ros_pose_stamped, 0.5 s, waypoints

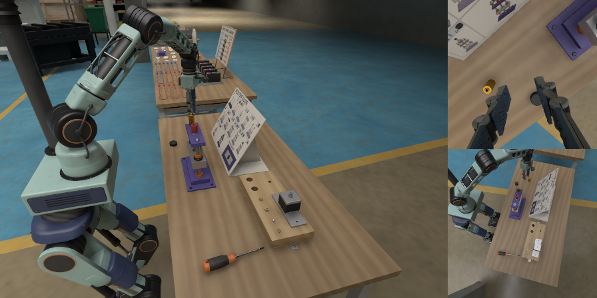R 431 413 202, 0 -1 -100, -44 -90 1, 40. Base. Camera 278 -740 699, 22 82 -53, 96 -26 0
pose: {position: {x: 0.4311, y: 0.4130, z: 0.2016}, orientation: {x: 0.974, y: -0.226, z: -0.002, w: 0.004}}
gripper: {position: 0.0401}
base: {forward: 0.0000, left: 0.0000, turn_left: 0.000}

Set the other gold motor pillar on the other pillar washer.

pose: {position: {x: 0.4440, y: 0.4979, z: 0.1245}, orientation: {x: 0.985, y: 0.172, z: 0.000, w: 0.000}}
